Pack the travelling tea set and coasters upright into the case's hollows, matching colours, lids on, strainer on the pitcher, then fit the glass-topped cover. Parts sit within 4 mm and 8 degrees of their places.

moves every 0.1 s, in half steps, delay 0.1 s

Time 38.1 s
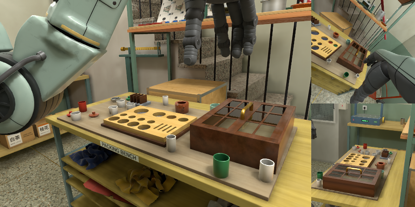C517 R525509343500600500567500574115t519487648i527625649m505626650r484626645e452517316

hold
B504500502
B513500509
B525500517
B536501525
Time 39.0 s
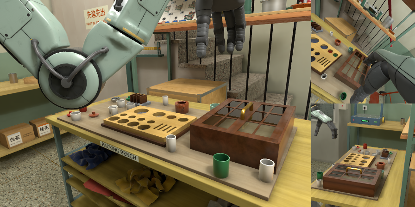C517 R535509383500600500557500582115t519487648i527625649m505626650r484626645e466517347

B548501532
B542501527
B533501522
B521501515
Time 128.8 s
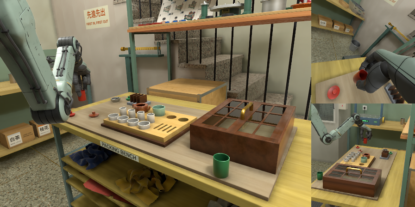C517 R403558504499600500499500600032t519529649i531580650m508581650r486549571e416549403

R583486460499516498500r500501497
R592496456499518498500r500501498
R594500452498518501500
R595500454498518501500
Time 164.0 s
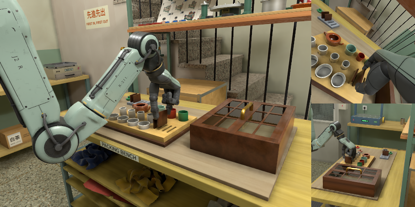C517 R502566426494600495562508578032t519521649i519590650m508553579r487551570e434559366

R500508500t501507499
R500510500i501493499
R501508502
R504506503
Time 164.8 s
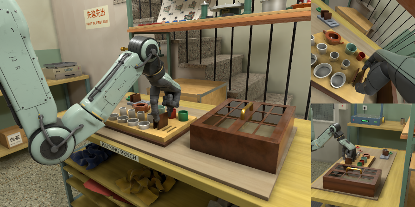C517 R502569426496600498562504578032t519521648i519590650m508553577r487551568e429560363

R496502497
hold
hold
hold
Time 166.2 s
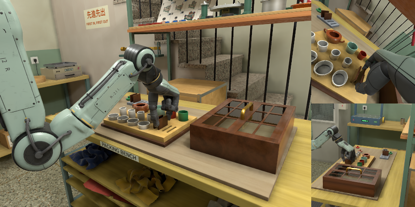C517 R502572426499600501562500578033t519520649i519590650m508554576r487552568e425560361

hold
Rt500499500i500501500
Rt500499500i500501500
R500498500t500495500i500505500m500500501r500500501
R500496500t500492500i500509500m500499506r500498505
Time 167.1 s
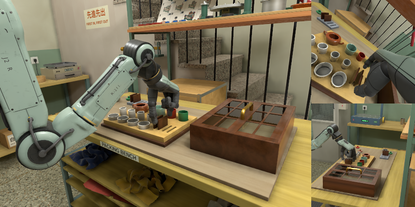C517 R502566426499600501562500578046t519511649i519601650m508552586r487551574e429560363

R480472562r500498505
R473482583m500500501
R469490594m500500501
R468496595500500500500
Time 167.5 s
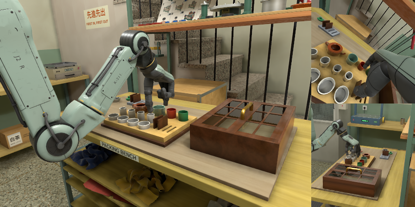C517 R497561441499600500562500578047t519511649i519601650m508553589r487548580e434558371

R466498596
R467500598502500499500
R468500597
R468500595
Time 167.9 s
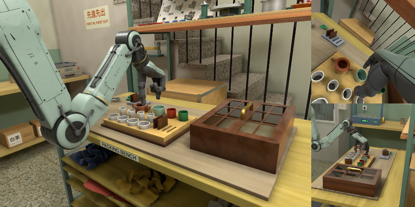C517 R489561463499600500562501578047t519511649i519601650m508553589r487548580e437556382

R468500595
R468500597502500499500
R468500597
R468500597
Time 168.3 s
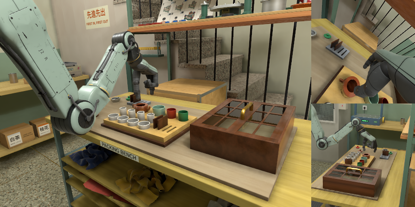C517 R482561485499600500562501578047t519511649i519601650m508553589r487548580e437551396

R468500595
R468500595
R470502596502500499500
R470506596
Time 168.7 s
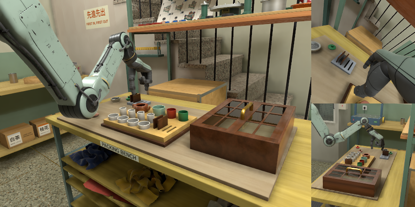C517 R474561506499600500562501578047t519511649i519601650m508553589r487548580e436544410

R472514591502500499500
R475520578
R482526554
R492528529
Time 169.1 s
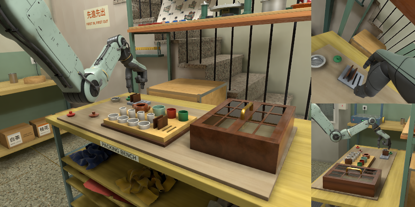C517 R468564525500600499562501578047t519511649i519601650m508553589r487548580e435537421

R499518512
R503506501
hold
hold
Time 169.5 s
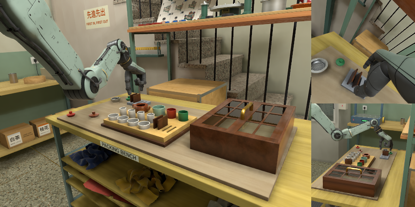C517 R467567528500600500562500578047t519511649i519601650m508553589r487548580e434537421

hold
hold
R504510498t500504500i500496500
R506518499t500508500i500493500
R504524500t500511500i500490500
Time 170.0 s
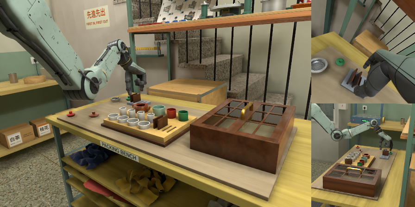C517 R468569528500600500562500578045t519512649i519599650m508553589r487548580e435537421

R502524499t501505500i501496500
R500522500t501514498i502487498m500500497r500500497
R500518500t501500500i500498500m499500500r500501500
R500512500t500501500i500498500m500500501
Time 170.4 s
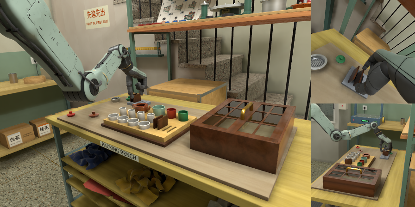C517 R468574528500600500562500578032t520521648i520591649m508553588r487548578e435538420

Rt500513499i501487499m500500499r500500499
Rt501524495i503476495m500500496r500500496
R500498500t502525495i503476495
R500490500t502522496i503479496m500500496r500500497
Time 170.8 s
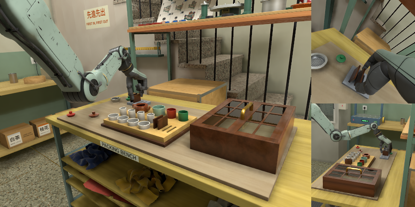C517 R468575528500600500562500578031t519522648i520590650m508553586r487549576e435538419

R500480500t501516498i502484498m500500496r500500497
R500472500t500512498i501488498r500500497
R500468500t501508499i501491499m500500496r500500497
R500460500t501506499i501493499m500500496r500501497
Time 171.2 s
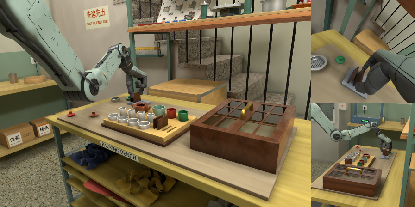C517 R468570527500600500562500578031t519521649i519590650m508553582r487549573e435537420

R500452500t501505499i501495499r500501497
R500458500t500504500i500496500m500500499r500501499
R500470500t500504500i500497500m500500502r500500501
R500484500t500508499i501493499m500500503r500500502
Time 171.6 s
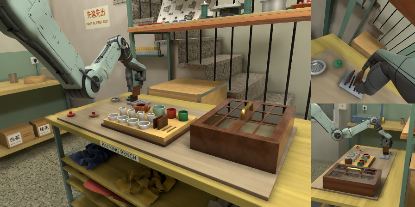C517 R468561527500600501562500578033t520520649i519591650m508553578r487550570e435535423

Ri501492499m500500501r500501500
Rt500506499i501494499m500500499
Rr500500499
R500498500
R500482500t500508499i500493499
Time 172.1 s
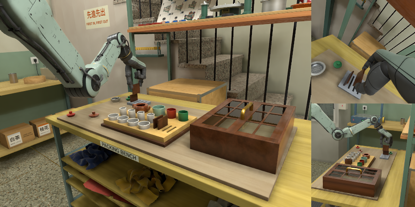C517 R468560527500600500562500578032t520520648i520590650m508553579r487551571e435535423

R501464497t500509499i501491499m500501498r500501498
R505462484t500510499
R511468465498498501500t500509499m500501498r500501498
R523480439i501492499m500500498
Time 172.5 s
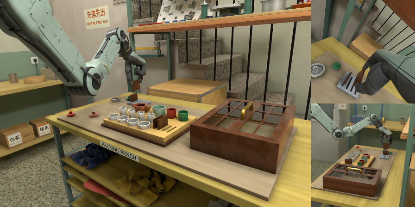C517 R469553525500600500562500578032t519521648i520590650m508554577r487551569e436535423

R531492419498500501500t501508499
R533498407496502502500t501507499i501493499
R536500403m500500501
R536500403
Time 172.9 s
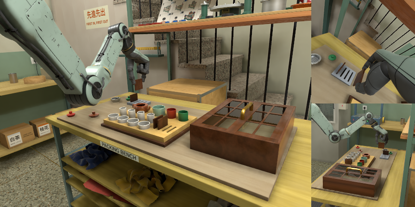C517 R476551507499600500562501578032t519521648i520590650m508554576r487551568e439543411

R536500403496500502500t500508499
R536502403t500509499i500492499
R536502403496500502500i501491499m500500499
R536502403t501510499
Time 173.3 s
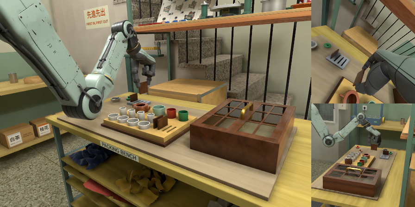C517 R484551485499600499562502578032t519521648i520590650m508554577r487551568e441549399

R536500403496500502500t501509499r500500499
R536500403t501508499i501492499
R536502403496500502500
R536502403
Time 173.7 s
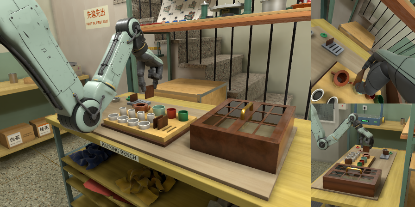C517 R491551464498600498562503578032t520521648i520590650m508554576r487551567e442553387

R536500403496502502500
R536500403
R536502403496500502500
R534506404
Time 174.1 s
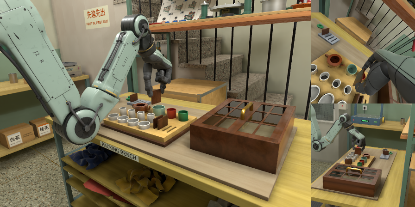C517 R499551442497600497563504578032t520521648i520590650m508554576r487551567e443556377

R533510411
R525522431496502500500
R518536455
R507548478
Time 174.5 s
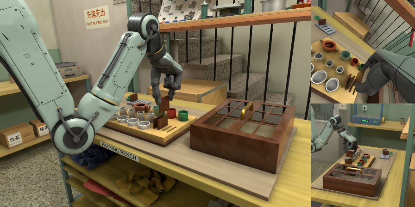C517 R506555425496600496563506578032t520521648i520590650m508554576r487551567e441557369

R502550495498500501500
R500540500
R500528500
R500514500
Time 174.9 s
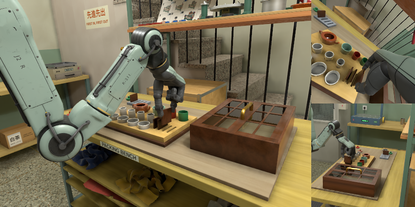C517 R506565423495600494563507578032t520521648i520590650m508554576r487551567e435559366

R500504500
hold
hold
R500504500
R500508500
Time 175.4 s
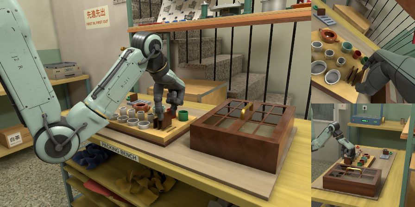C517 R506565423496600494563507578032t520521648i520590650m508554576r487551567e434559366

R500510500
R500508500
R501506502
R501504502502500499500
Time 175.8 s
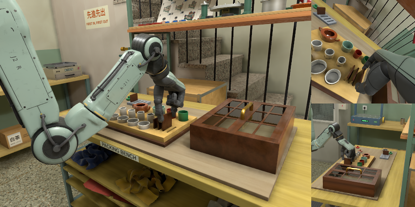C517 R506568423495600494563507577032t520521648i520590650m508554576r487551567e434559365

R498506496506500495500
R495506494511500490500
R495504494510500493500
hold
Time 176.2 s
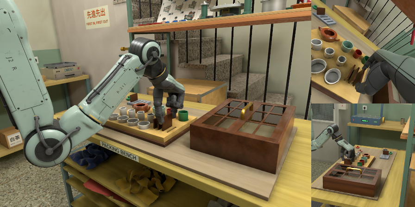C517 R506569422500600500563500578032t520521648i520590650m508554576r487551567e428560362

hold
hold
hold
hold
